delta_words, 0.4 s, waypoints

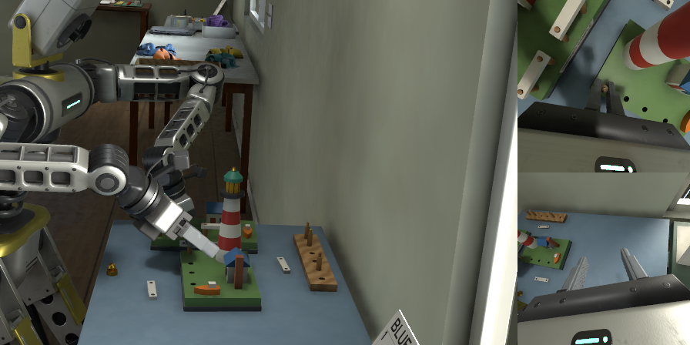R -65 475 1221, 68 65 36, 47 0 -88, 60. L -117 663 1715, 34 93 17, 43 1 -90, 10. Base. Camera 728, 2 28 96, 100 -6 0

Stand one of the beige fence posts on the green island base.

R right 0 tipaway 0 L left 2 down 3 near 1 tipaway 0 close 10 B500500500
